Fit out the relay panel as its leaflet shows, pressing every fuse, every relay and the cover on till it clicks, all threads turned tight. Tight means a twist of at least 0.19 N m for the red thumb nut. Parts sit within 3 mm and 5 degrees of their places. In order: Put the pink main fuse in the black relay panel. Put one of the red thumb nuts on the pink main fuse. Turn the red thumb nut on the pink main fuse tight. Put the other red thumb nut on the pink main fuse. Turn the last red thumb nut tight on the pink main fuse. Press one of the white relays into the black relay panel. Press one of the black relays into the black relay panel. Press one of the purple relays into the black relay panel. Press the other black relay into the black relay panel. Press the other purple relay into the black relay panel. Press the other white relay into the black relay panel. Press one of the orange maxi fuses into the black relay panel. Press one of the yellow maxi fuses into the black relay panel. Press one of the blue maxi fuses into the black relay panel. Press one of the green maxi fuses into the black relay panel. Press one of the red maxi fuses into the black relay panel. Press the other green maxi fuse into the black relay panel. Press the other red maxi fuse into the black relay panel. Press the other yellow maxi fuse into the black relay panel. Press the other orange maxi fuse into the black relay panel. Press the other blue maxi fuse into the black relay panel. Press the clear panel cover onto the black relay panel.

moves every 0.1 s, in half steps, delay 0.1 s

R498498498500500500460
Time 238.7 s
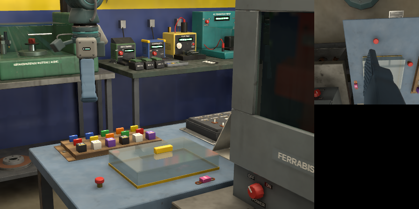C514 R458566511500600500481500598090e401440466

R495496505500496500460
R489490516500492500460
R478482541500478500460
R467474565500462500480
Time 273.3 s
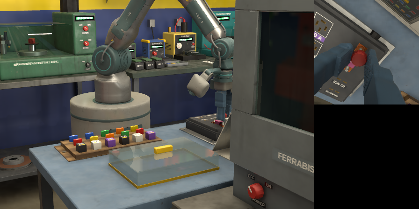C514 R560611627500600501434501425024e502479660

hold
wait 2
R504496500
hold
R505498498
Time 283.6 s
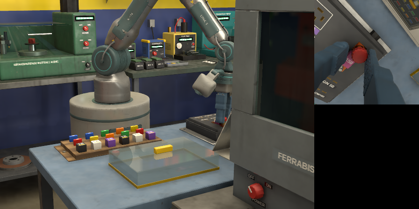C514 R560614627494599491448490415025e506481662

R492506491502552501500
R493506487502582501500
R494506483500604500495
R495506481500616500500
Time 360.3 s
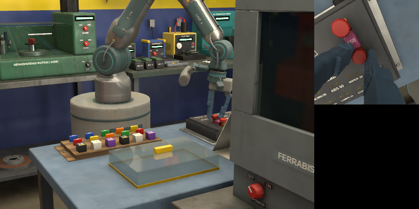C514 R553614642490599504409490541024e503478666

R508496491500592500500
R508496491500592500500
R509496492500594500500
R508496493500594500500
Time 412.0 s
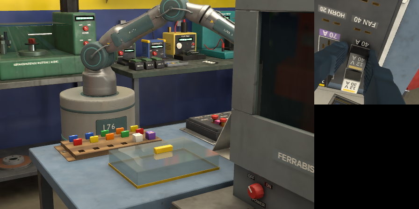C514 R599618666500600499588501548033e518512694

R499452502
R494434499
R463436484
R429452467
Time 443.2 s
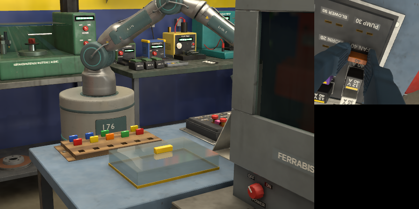C514 R593618675500600499587500549028e515506698

hold
R496508502
R496500502500500500510
R496498502500500500508
hold
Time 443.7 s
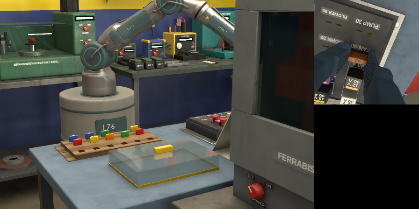C514 R593618675499600499587501549029e515505698

hold
R496496502
R497490501
R499480502
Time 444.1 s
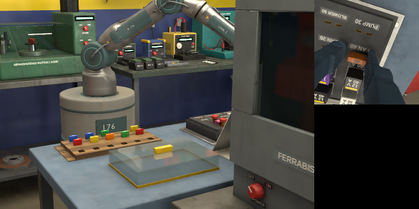C514 R593617675500600499587501549036e514505698

R499454502
R491434500
R459432488
R422452476
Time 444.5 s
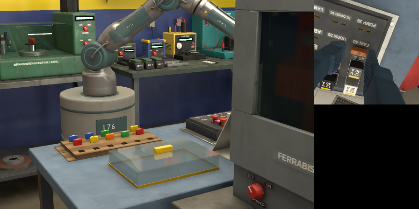C514 R591607675500600499587500549036e510499699

R388472466
R372488462
R364496460
R364498460
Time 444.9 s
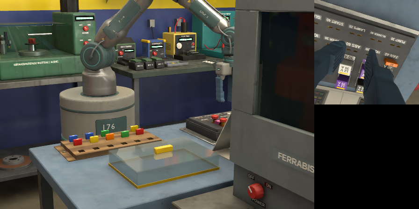C514 R567604667501600499587500549036e494485697

R364500460
R364500460
R364500460
R364498460
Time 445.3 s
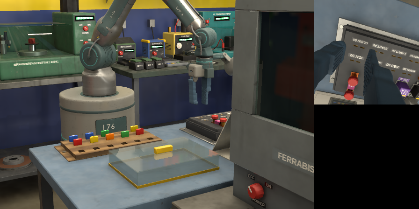C514 R540604659501600500587500549036e479476695

R363500459
R363500459
R363500459
R364502460
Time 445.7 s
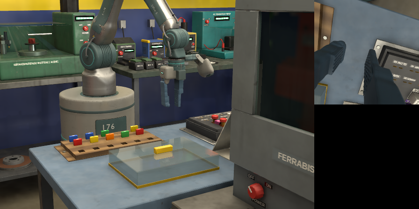C514 R513605650501600500587499549036e465470694

R367510459501500503500
R373520460
R399538468
R428554477
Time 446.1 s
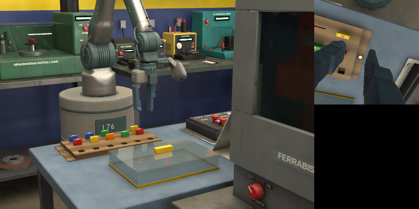C514 R488609643501600500587499549036e456469690

R460552489
R484538496
R496518500
hold
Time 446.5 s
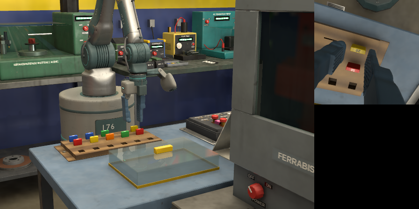C514 R483617641500600500587500549036e458472683

hold
hold
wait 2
R501498503
hold
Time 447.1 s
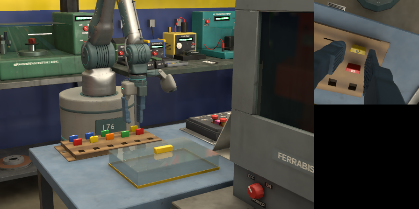C514 R483618641499600500587500549036e458472683

hold
hold
R499504502
R496512502
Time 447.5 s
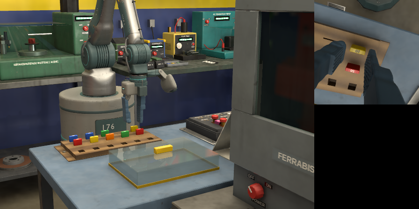C514 R483618641499600500587500549036e458472683

R496526502
R497534501
R497532501
R497522501499500497464
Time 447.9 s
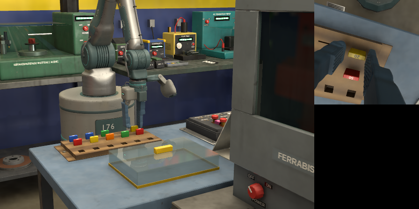C514 R483624641499600500587500549036e461475678

R497510501
R499502502
hold
hold
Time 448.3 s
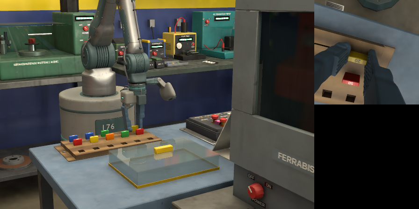C514 R483626641501600500587500549028e461476677

hold
R499494502
R499472502
R501444503
R509418505
